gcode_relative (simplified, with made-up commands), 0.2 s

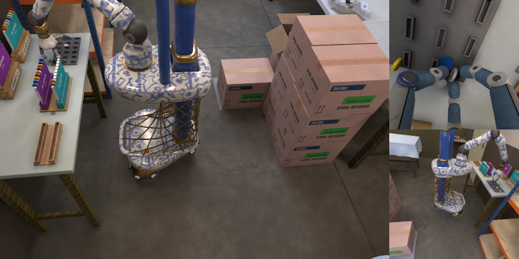R 519 -174 793, -1 0 -100, 22 98 0, 21, tips 0 -18 146, 16 9 147, -16 9 147. Base. Camera -14 1177 1915, -12 -58 -80, -99 13 6

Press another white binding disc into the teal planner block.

G91 G1 X0.0 Y0.0 Z0.0 A0.0 B0.0 C0.0 S10.6
M100 (thumb) 0.0 2.0 0.0
M100 (index) -2.6 -1.6 -0.1
M100 (middle) 2.0 -1.4 0.0
